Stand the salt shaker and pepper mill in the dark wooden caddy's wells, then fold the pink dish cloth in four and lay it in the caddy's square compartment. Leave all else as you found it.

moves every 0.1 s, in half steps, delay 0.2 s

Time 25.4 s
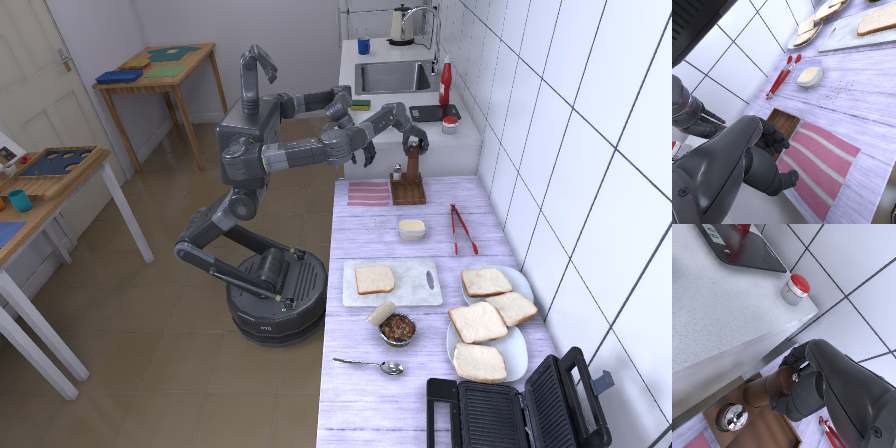C539 R566704609500600500592500539038t515520624i521573625m503573625r488566622l473569610e490658541 L512705595500600500416500554035t515478624i521429626m504428625r488428622l473426609e496672686

R498498497t501522495i499487497m501491497
Rt500505499i500497499m500498499
Rt500499500i500501500m500501500r500501500l500501500
Rt500499500i500501500m500501500r500502500l500502500
Rt500499500i500502500m500502500r500503500l500503500
Rt500498500i500502500m500502500r500503500l500503500
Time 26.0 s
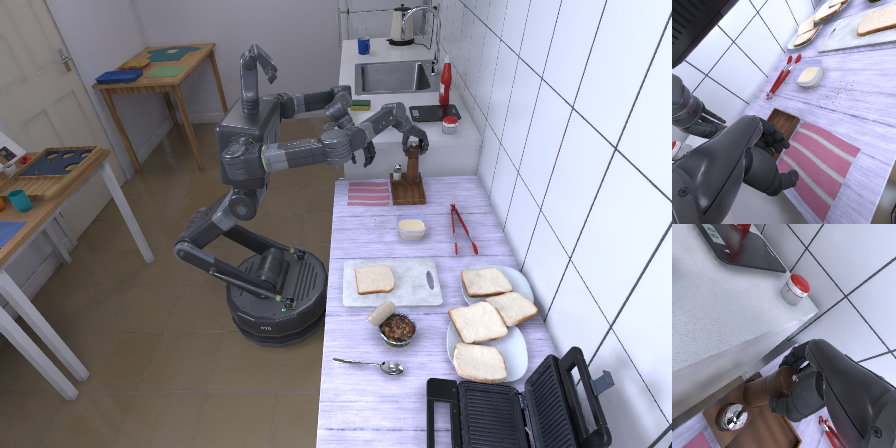C539 R566704609500600500592500539043t515518624i521575626m503575625r488567622l473570610e490658541 L512705595501600500416500554035t515478624i521429626m504428625r488428622l473426609e496672686

Rt500495500i500504500m500505500r500507500l500507500
R497496499t500497500m500503500r500509500l500509500
Rt500499500i500501500m501500500r500508500
Rt500501500
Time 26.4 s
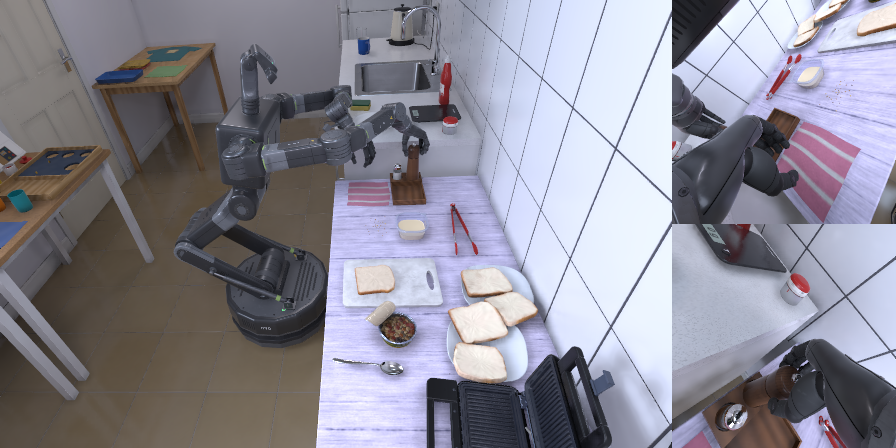C539 R566704609500600500592500539050t515514624i521579626m503579625r488576622l472579610e490658541 L512705595500600500416500554035t515478624i521429626m504428625r488428622l473426609e496672686

hold
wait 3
R496494498 L497496499
R496482498e498510504 L497484499e495506496
R496464498e492510510 L496468498e491504494
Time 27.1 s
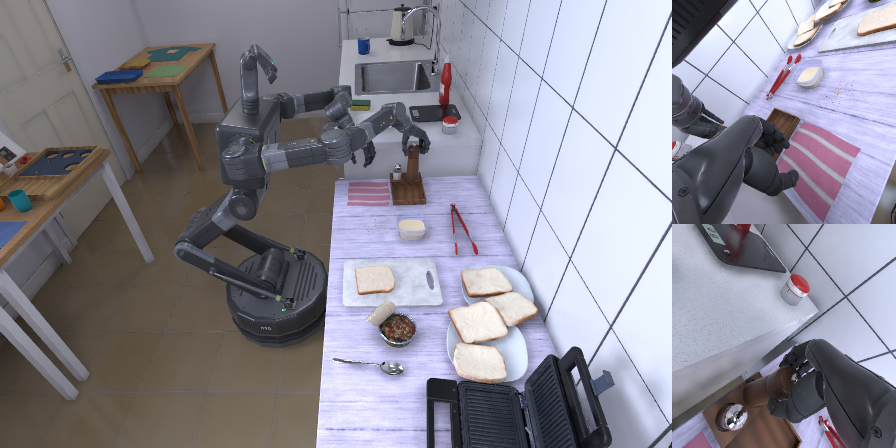C539 R566704609500600500592500540048t515515624i521578626m504578625r488578622l472581610e490658541 L512705595500600500416500554035t515478624i521429626m504428625r488428622l473426609e496672686

R496452498501500497500e487500517 L496454498499500498500e488492491
R496444498e486488523 L496446498e485484491
R497444499e485480528 L497444499e485478491
R497454499e485474528 L497452499e486476492
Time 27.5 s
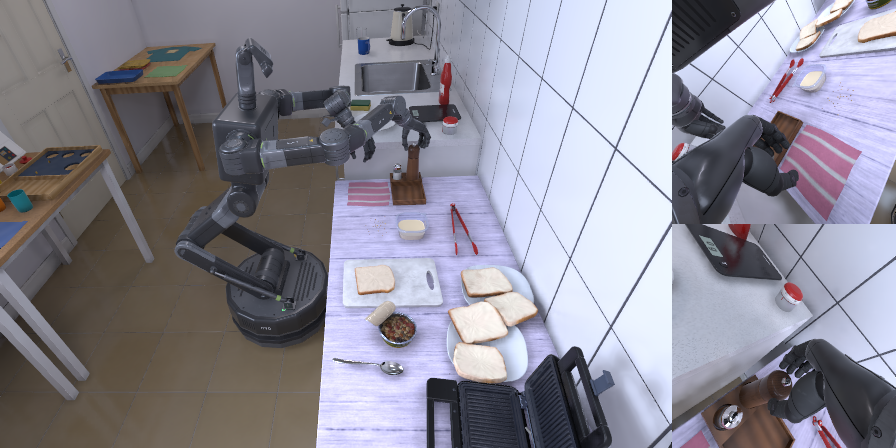C539 R566694609501600500592499540048t515515624i521578626m504578625r488578622l472581610e488657543 L512696595501600500416501554035t515478624i521429626m504428625r488428622l473426609e494670684

R497460499e485470526 L499458498e485474495
R498458497500500500500e484468524 L499458498e487472494
R499458498e485468526 L499458498e487472494
R499460498e487466525 L499460498e487472494
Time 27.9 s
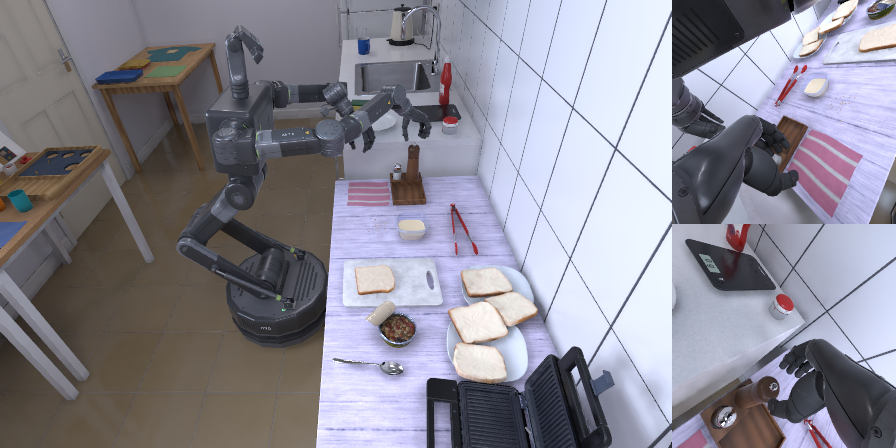C539 R566684609501600500592499540048t515515624i521578626m504578625r488578622l472581610e485651548 L512685595501600500416501554035t515478624i521429626m504428625r488428622l473426609e491664683

R497460499e487466525 L499462498e489476493
R498462497500500500500e486468523 L499460498e489478493
R498466497e487468525 L498464497e488482491
R498476497e487472525 L498474497e486486492
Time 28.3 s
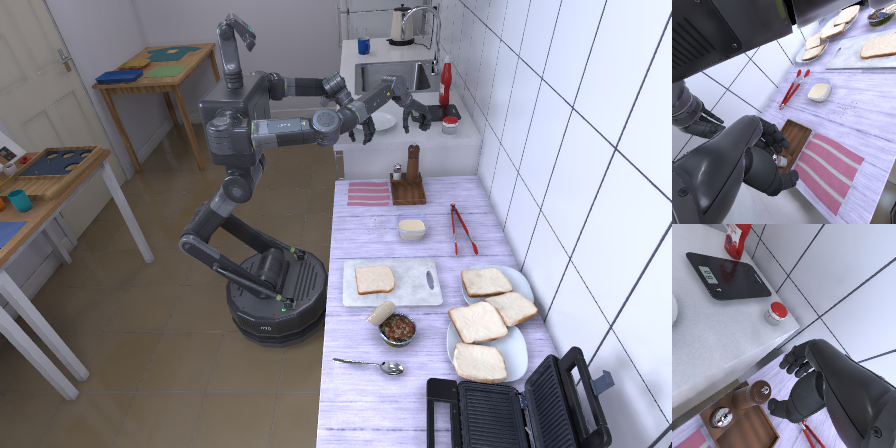C539 R566676609501600500592499540048t515515624i521578626m504578625r488578622l472581610e482644553 L512678595501600500416501554035t515478624i521429626m504428625r488428622l473426609e488659682

R499486498500500500500e491488520 L499488498501500502500e489500493
R497498499e496500512 Le496510493
hold
hold
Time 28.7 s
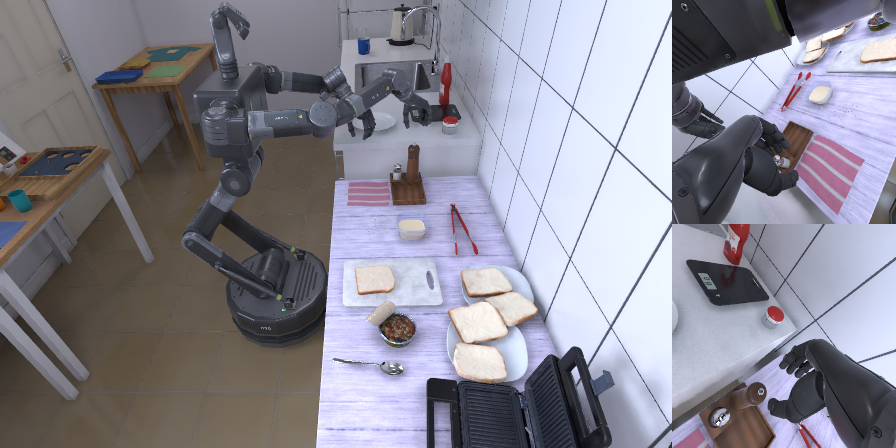C539 R567675609500600500592500540048t515515624i521578626m504578625r488579622l472581610e480641557 L512676595500600500416500554035t515478624i521429626m504428625r488428622l473426609e486659680

hold
hold
L496496498e504480510
Le506456517
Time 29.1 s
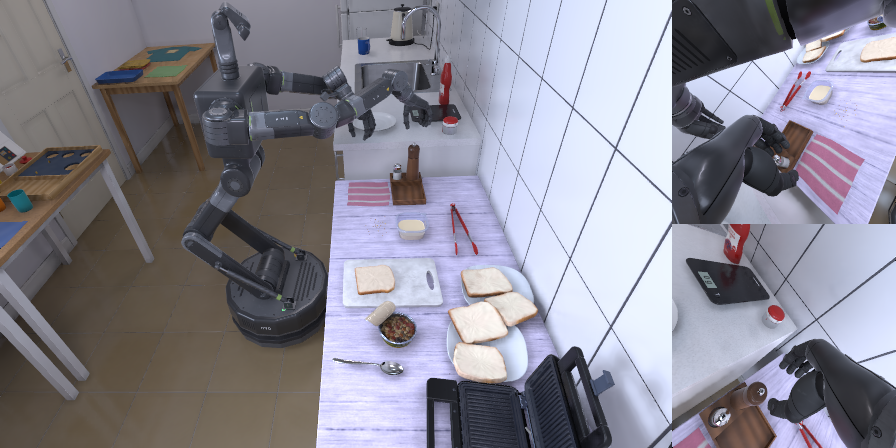C539 R567674609500600500592500540048t515515624i521578626m504578625r488579622l472581610e480641557 L512675595500600500416500554035t515478624i521429626m504428625r488428622l473426609e486659680

Le506442525
Le504440521
Le503442520
Le501456513
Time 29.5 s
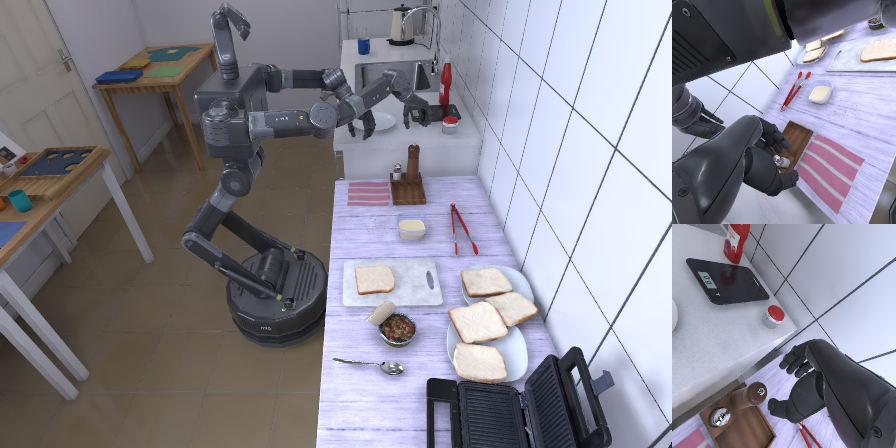C539 R567674609500600500592500540048t515515624i521578626m504578625r488579622l472581610e480641557 L512675595500600500416500554035t515478624i521429626m504428625r488428622l473426609e487648684

hold
hold
hold
R486496490503504501500t500501500i500499500r500499500l500499500 L499510503499496498500t500503500i500496500m500497500r500497500l500497500
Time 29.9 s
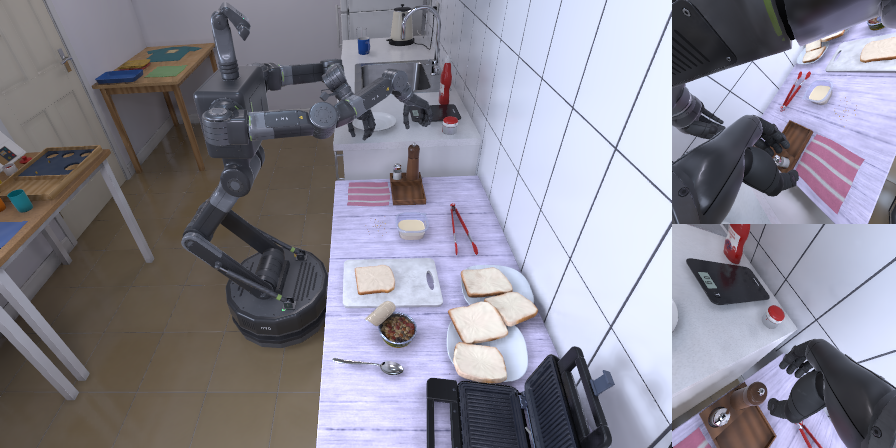C539 R567674609500600500592500540048t515515624i521578626m504578625r488579622l472581610e480641557 L512675595500600500416500554035t515478624i521429626m504428625r488428622l473426609e487643686

R474494481504508500500e505522447 L501528506497492499500t500505500i500494500m500494500r500494500l500494500
R457496465507514500500e505528412 L505552511494486501500l500495500
R439498458510518501500e499534400 L505572516491480501500
R422502447511522503500e489546394 L506590522489476502500
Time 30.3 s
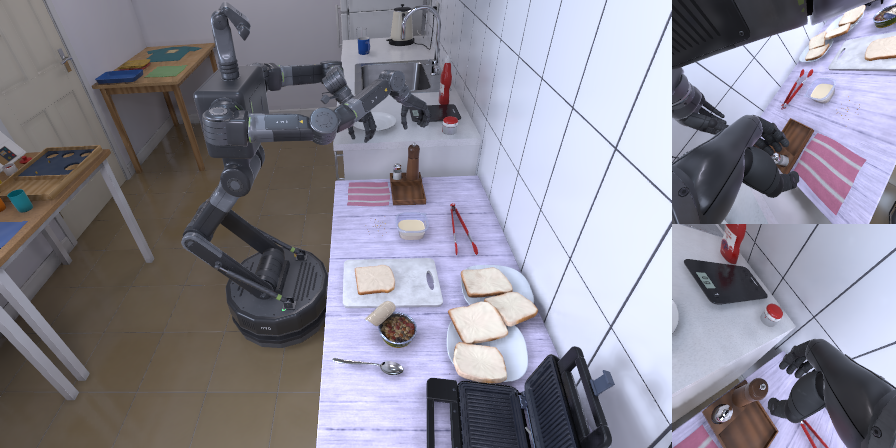C539 R562673606501600503594498535047t515516624i521577626m504578625r488578622l472580610e481645546 L513681596500600498413501549044t515482624i521424626m504423626r488423622l473421609e486646687

R411500440513526502500e479550398 L510600527489472502500t500501500
R406498436513528502500e473548404 L511608529488470500500
R406496436514530500500 L511608529487470501500
R408500435514530503500 L510608527487472501500
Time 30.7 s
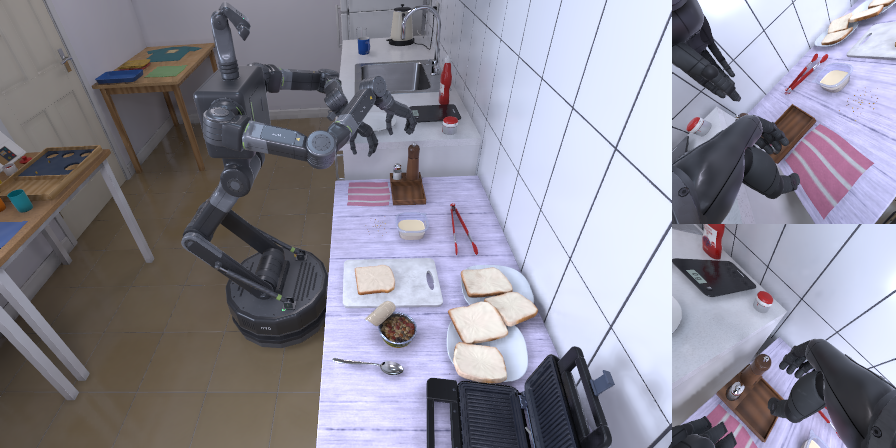C539 R545674594502599511598496517047t515516624i521577626m504578625r488578622l472580610e477655524 L515702601500599490405503531046t515483624i521423626m504422626r488422622l473420609e480659693

R412504437514528503500 L510602524488474500500
R421520445511522503500 L505592520491478501500e472544503
R438540456508518502500 L504576514494484501500e479532501
R455564469506510501500 L503550508497492499500e487520498
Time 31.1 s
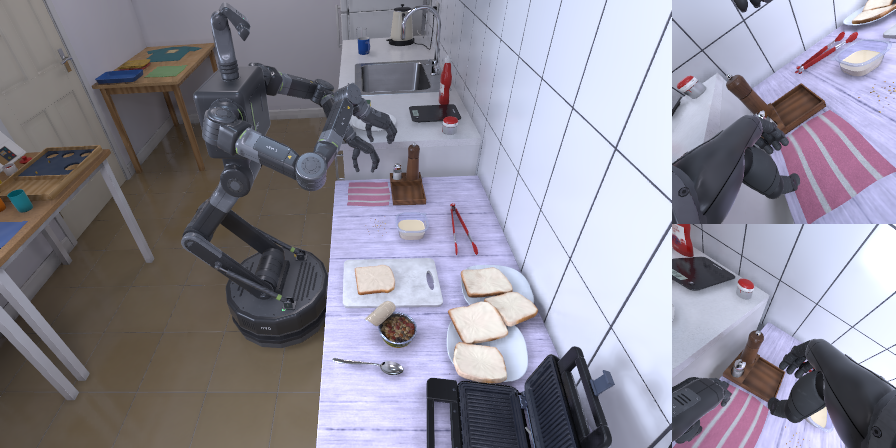C539 R525677581505598521600495496047t515516624i521577626m504578625r488578622l472580610e468665509 L517726607501598481401503511046t515484624i521423626m504422626r488422622l473420609e472671695

R470588478503506501500e452560476 L499530503
R479600485 L500510500
R482604490
R482604490
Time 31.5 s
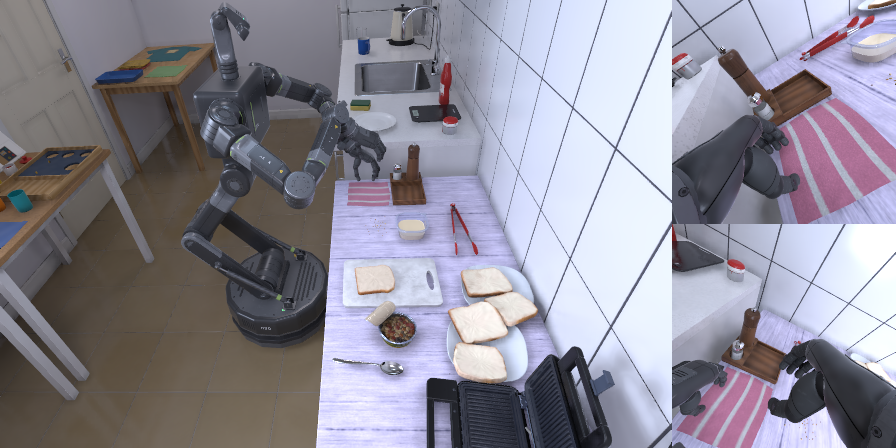C539 R520693577506597523600496491047t515516624i521577626m504578625r488578622l472580610e458676503 L518732607502598480400503508046t515484624i521423626m504422626r488422622l473420609e471674695

R482604490
R484602489
R486596490500500500500
R486584492e468522494
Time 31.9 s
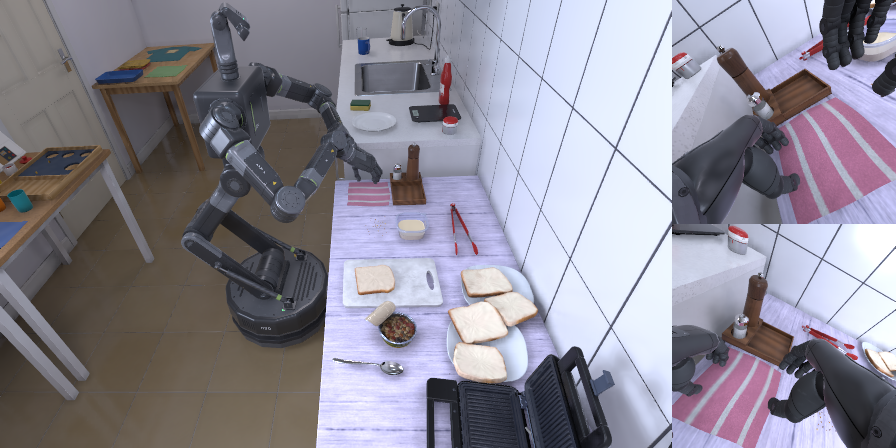C539 R517715575506597522600496492047t515516624i521577626m504578625r488578622l472580610e448686500 L518732607502598480400503509046t515484624i521423626m504422626r488422622l473420609e471674695

R490568495
R495546496
R497526499
R500510500
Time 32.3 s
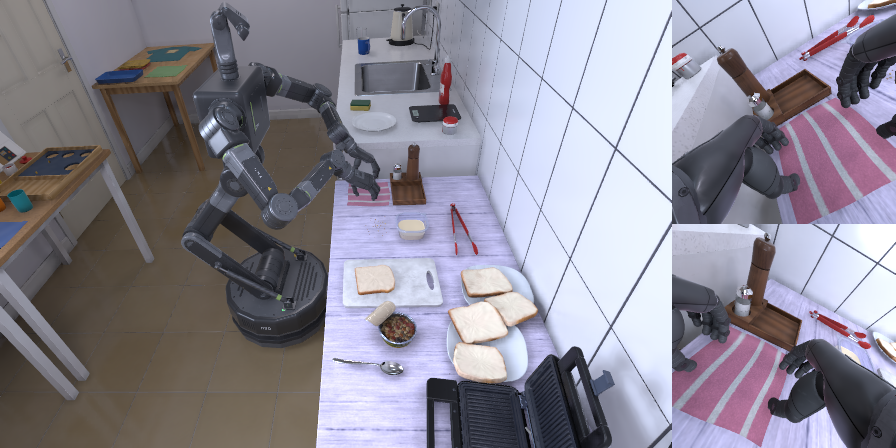C539 R515730574505597522600496492047t515516624i521577626m504578625r488578622l472580610e442690500 L518732607502598480400504509046t515484624i521423626m504422626r488422622l473420609e471674695

R498502501
hold
hold
hold
hold
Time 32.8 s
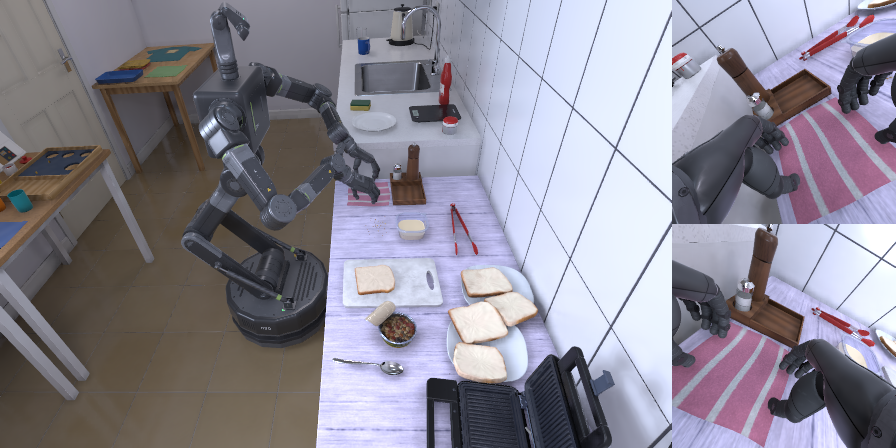C539 R515732574506597522600496492047t515516624i521577626m504578625r488578622l472580610e442691500 L518732607502598480400503509046t515484624i521423626m504422626r488422622l473420609e471674695

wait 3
R499500498 L498500501
R500506500 L501506502500498500500
R504512502 L503512505
R507516503500498500500 L506516506498498501500
R508516502 L507516507
R507514503 L505514504
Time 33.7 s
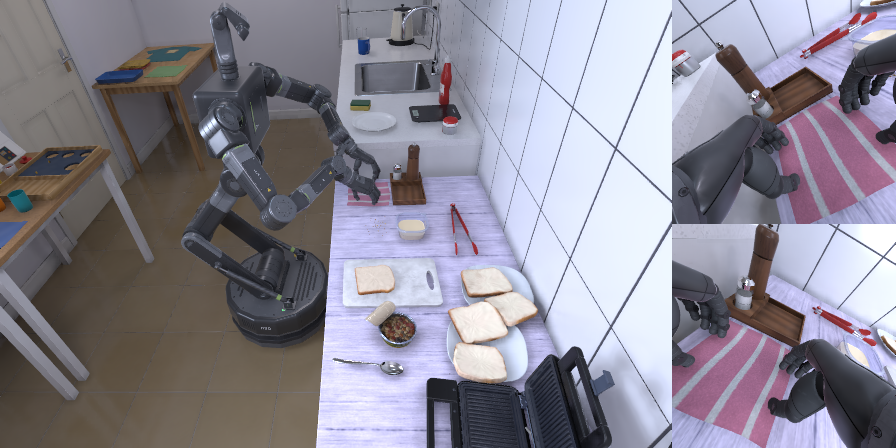C539 R516734574505597522600496492047t515516624i521577626m504578625r488578622l472580610e442691501 L519734608502598480400503507046t515484624i521423626m504422626r488422622l473420609e470675695

R504510502 L501512502
R501508502 L498510501
R497506499 L497508499
R497508499 L497508499
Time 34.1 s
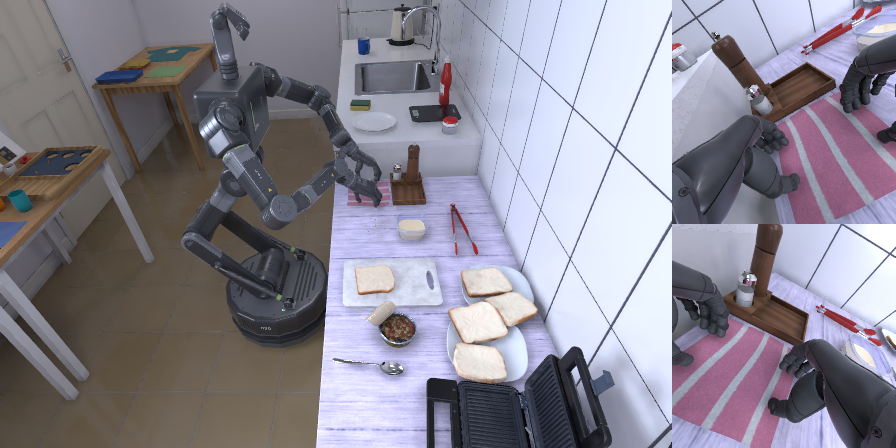C539 R517737575506597522600496493046t515516624i521577626m504577625r488577622l472580610e442692502 L520737609502598480400503507046t515484624i521423626m504423625r488422622l473420609e469676695

hold
hold
Rt500504500i500495500m500496500r500496500l500497500 Lt500496500i500506499m500504500r500505500l500504500
Rm500495500r500495500 Lt500495500m500505500
R499508498499500503500t500505500i500494500l500497500 Li500506500r500505500l500504500
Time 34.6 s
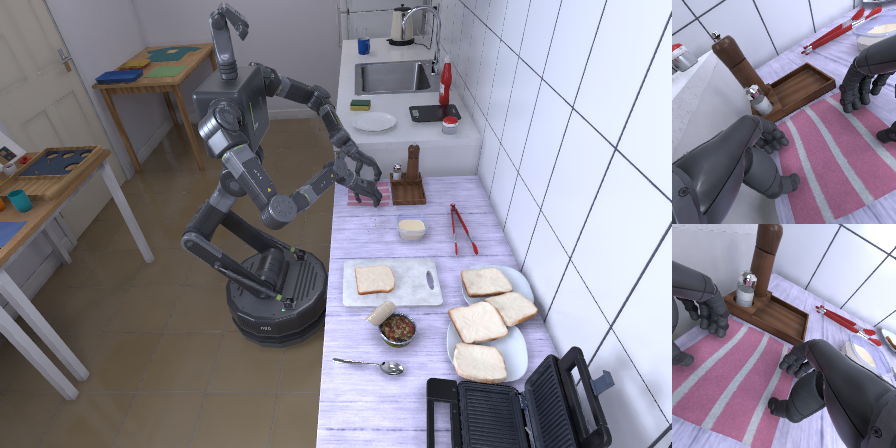C539 R517737575506597522600496493046t515516624i521577626m504577625r488578622l472580610e442692502 L520737609502598480400504507046t515484624i521423626m504422625r488422622l473420609e469676695

Rt499504500i500494500m500495500r500495500l500497500 L498508501t500495500i500504500m500504500r500505500l500504500
Rt499504500i500494500m500496500r500495500l500496500 Li500504500m500504500r500505500l500504500
Rt499504500i500494500m500496500r500495500 Lt499496500i500505500m500504501r500505500l500504500
Rt500504500i500494500m500496500r500495500l500496500 Lt499495500i500505500m500504501r500505500l500505500
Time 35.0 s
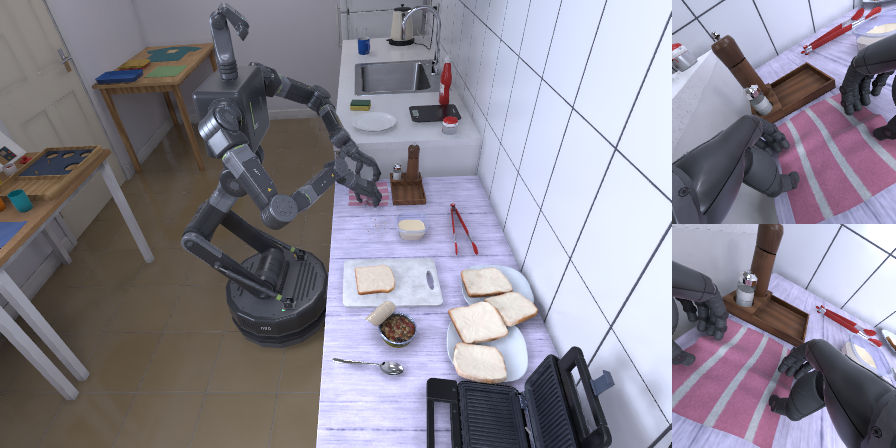C539 R517737575506597522600496493035t515521624i521569626m504571625r488574622l472575610e442692502 L520737609502598480400503507036t516480624i521430625m504428625r488429622l473426609e469676695

Rt500505500i500494500m500496501r500495500l500496500 Lt499495500i500505500m500504501r500505500l500505500
Rt500505500i500494500m500496501r500495500l500496500 Lt500495500i500505500m500504500r500505500l500505500
Rt500505500i500494500m500496500r499495500l500495500 Lt500495500i500505500m500504500r500505500l500505500
R494508499t500505500i500494500m499495500r499495500l500495500 Lt500494500i500505500m500504501r500505500l500505500
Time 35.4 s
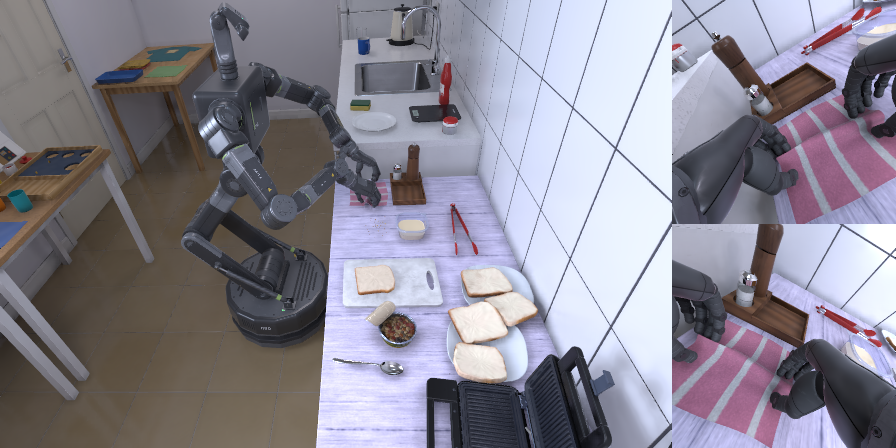C539 R518737575506597522600496493022t515526625i521561626m505566625r488569622l472570610e442692502 L520737609502598480400504507025t515476625i521437625m504434625r488436622l472433609e469676695

Rt500505500i500494500m499495500r500495500l500494500 Lt499494500i500505500m500504501r500505500l500505500
Rt500505500i500493500m500496501l500494500 Lt499494500i500505500m500504501r500505500l500505500
Rt500505500i500493499m500496500r500495500l500494500 Lt500494500i500505500m500504501r500505500l500506500
Rt499505500i500493498m500496500r500495500l501494500 Lt500494500i500506500m500504501r500505500l500506500
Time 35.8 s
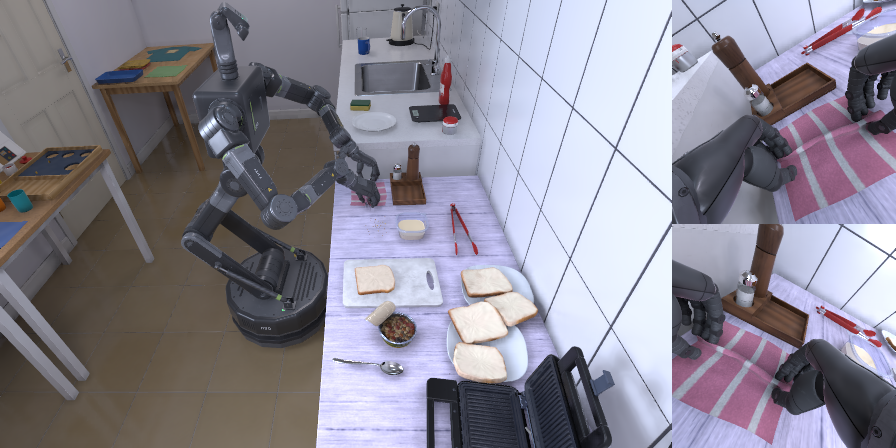C539 R517737575506597522600496493011t515532625i521555626m504561625r488566622l472564610e442692502 L520737609502598480400504507014t515470625i521442626m504439625r488440622l472438609e469676695

Rt499505500m500496501r500495500l501493500 Lt500494500i500506500m500504501r500505500l500506500
Rt500506500m500496501r500495500l500494499 Lt500494500i500506499m500504501r500505500l500506500
R494510499t500507499m500496500r500495500l500494499 Lt500494499i500506498m500504500r500505500l501506500
Rt500508499m500495500r500495500l500494500 Lt499492499m499504500r500505500
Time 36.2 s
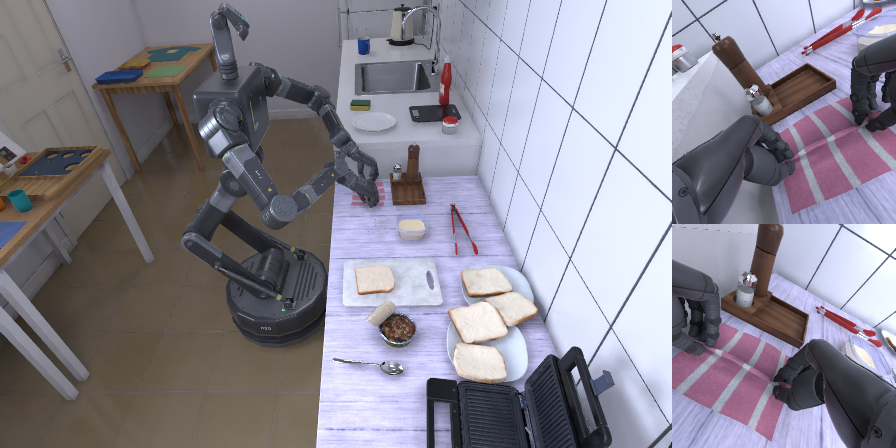C539 R517737575506597522600496493002t515535625i521550625m504555625r488561622l473556610e442692502 L520737609502598480400504507002t516463625i521448626m504445625r488446622l472446609e470676695

Rt500505499i499499499m500496500r500495500 Lt499494499i500503499m499504500r500505500
Rt500503499i499499500m500496501r500495500 Lt500497499i500502500m500504501
Rt500505498m500499500r500494500 Lt500493498i500504499m501500500
Rt501512496i499494498m500499499r500492500 Lt501485495i499508497m501501499
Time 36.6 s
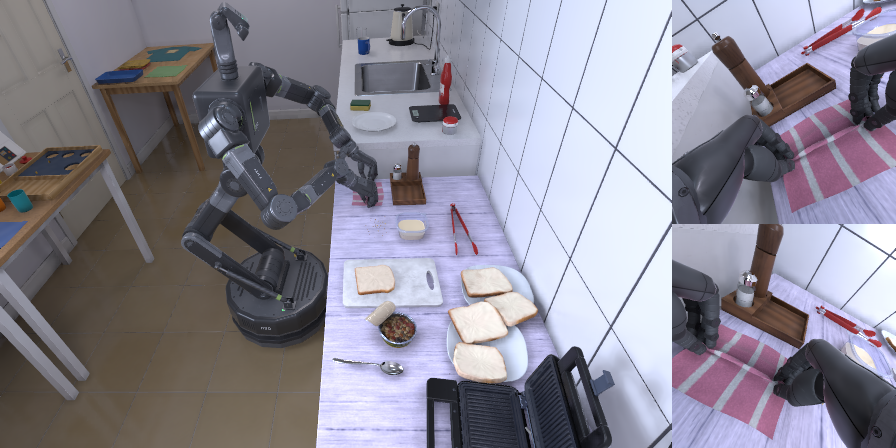C539 R517737575506597522600496493000t515538626i521552626m504551625r488556622l472549610e442692502 L520737609502598480400504507000t515462626i521448626m504449625r488452622l473451609e470676695

Rt502520493i499489496m500498498 Lt502476492i498511496m500503498
Rt503525491i499487495m500496498 Lt502474490i498513495
hold
R496510498501500502500 L497508502
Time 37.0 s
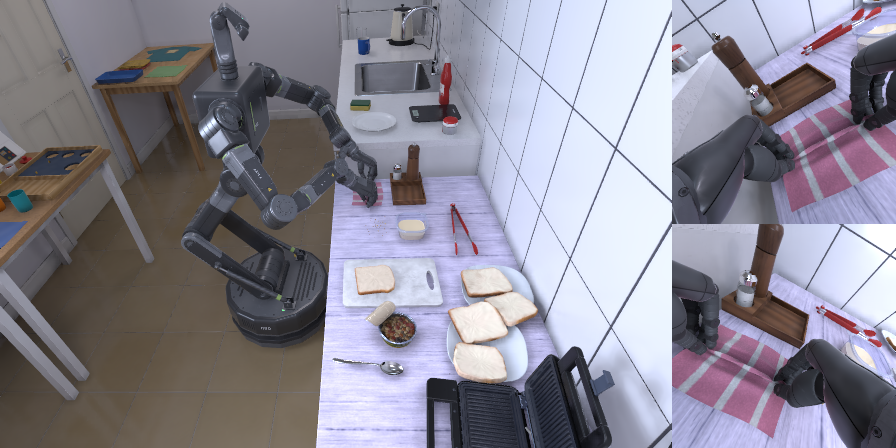C539 R517737575506597522600496493000t515539625i521552626m504550625r488548621l472549610e442692502 L520737609502598480400504507000t515461625i520448626m504450625r488453622l473451609e470676695

R496508498 L497506502t502476491
R496500498t502522491 L497498502t502477491i499513495
R496488498i498487495 L497486502
R496470498t502522492 L497468502t502478491i499512495
R493452497501500502500t502518494i499489496m501496499 L494450499499498503500t501484495i499509497m501502499
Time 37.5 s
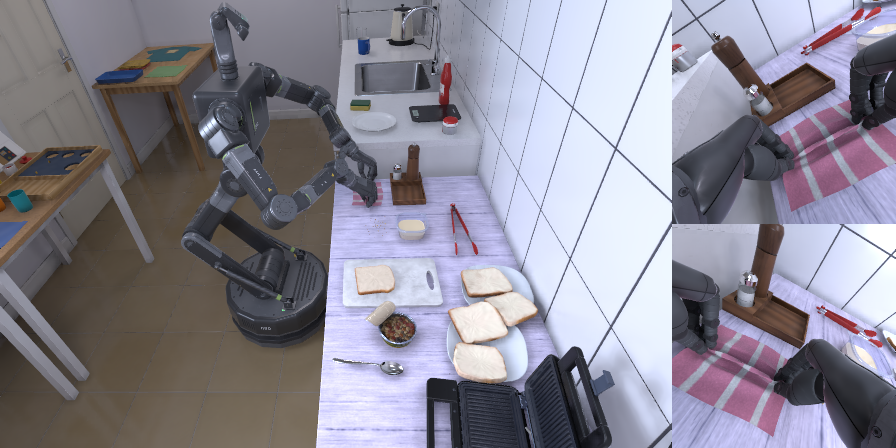C539 R517736575505597522600497493000t515540625i521552626m503550625r488547622l472549610e442692502 L519736609501598480400503507000t515461625i521449626m504450625r488453622l473451609e470676695

R482444494500498507500t502512496i500492497m501498499 L482444494500498507500t501488496i499507498
R471444492500498514500 L469446491501498513500
R455452488502496522500t501512496 L453452489503498520500m500502499e517478497
R440460487502496527500t501513496i499490497m500497499 L440460487501496525500t501487496e518480491
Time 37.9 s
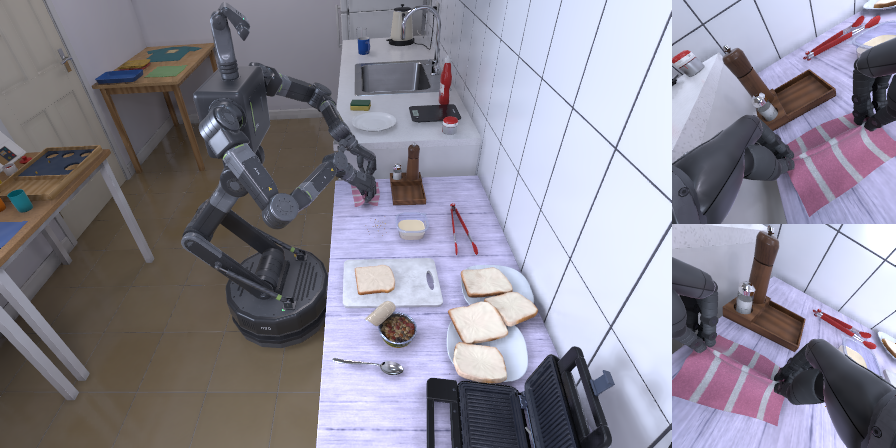C539 R514726574500597522600502494000t515540625i521553626m504551625r488547622l472549610e444688499 L516726608497598480400498506000t515461626i521448626m505449625r488453622l473451609e471672696

R430472489501496532500t501515495i499489496m500496498 L427472489502496529500t501485495i500508497
R420484493502498534500t502517494i499488496e499484484 L420482493501498532500t501483495i499509497m500503499
R415494499502498534500t502519493i498487495m500495498 L415492496502500534500t501482493i499510496
R412502503501498532500t502520492 L413502500502500534500t501480492i499511496m500504498
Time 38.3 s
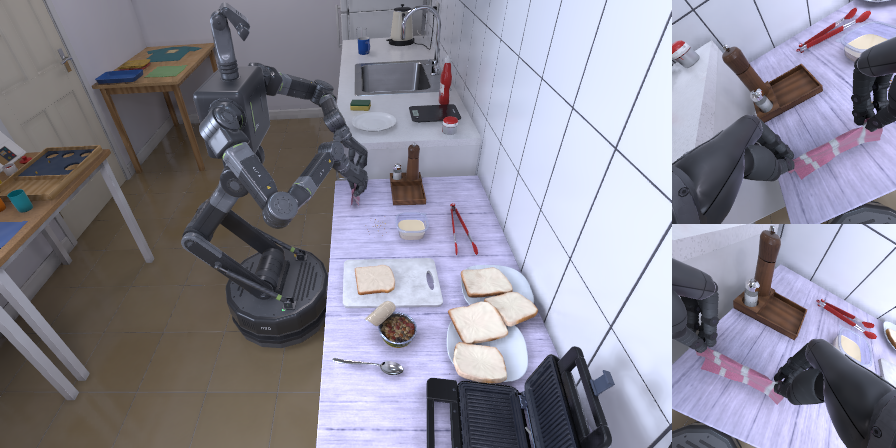C539 R501720572481595523598520496000t515540625i522553626m504551625r488547622l472549610e444685495 L503720606481596481402481504000t515461626i521449626m504449625r488453622l473451609e474669695

R418512504501500528500t502521492i498487495 L417512502501500528500t502479492i499513495
R424520502499500522500 L422520503500500523500
R436532502500500514500t503520493 L434530503501500513500t501486495i498509497m500503499e486516504
R452540502t502514495i499490496m501497498 L449540501500500507500t500489496i498508497m500502499
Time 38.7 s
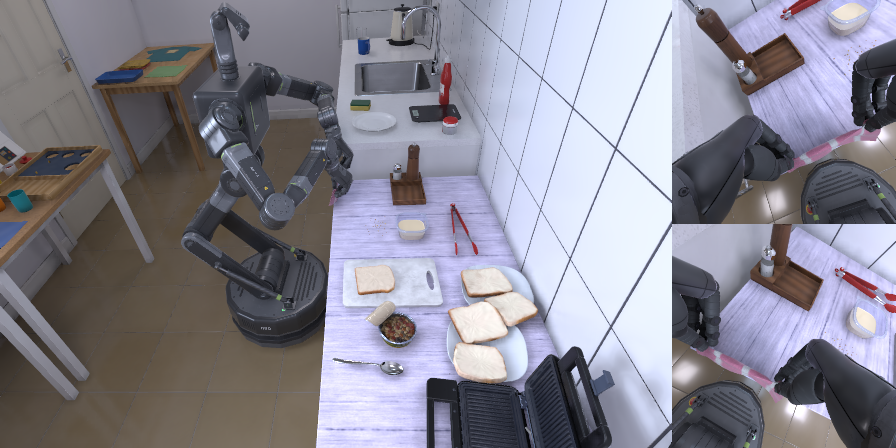C539 R483721572462589524592540496000t514540625i521553626m503551625r488547622l472549610e440686493 L485721606461590481408460503000t515459625i523448626m504449625r488453622l473451609e472672695

R477544500t501511497i499491497m501498499 L472544501
R503540501 L498542501501500502500
R528532499 L526532500t501489497
R548522498m500497499 L548522498
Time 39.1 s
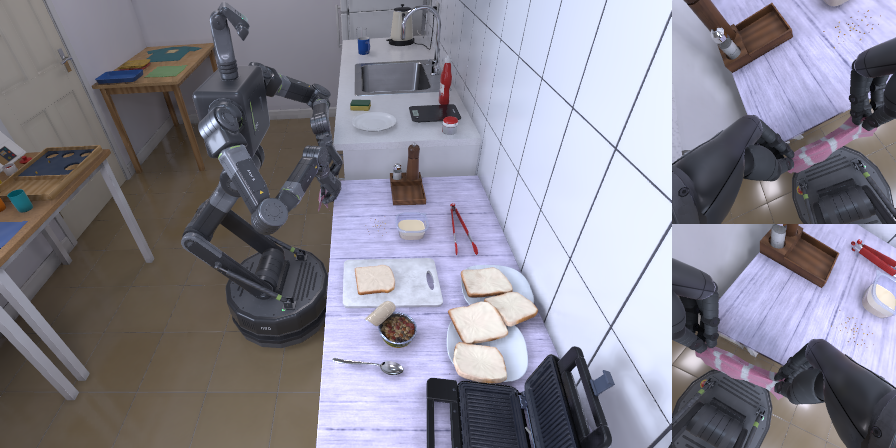C539 R475730573458588524590544496000t514541625i521554627m504551625r488547622l472549610e436689493 L476729607456588481410456503000t515460625i522447626m504449625r488453622l473451609e469676696

R562512497 L562512497
R566506497500500500500 L566506497
R564502498 L566502497
R564500498 L564500498e519486486
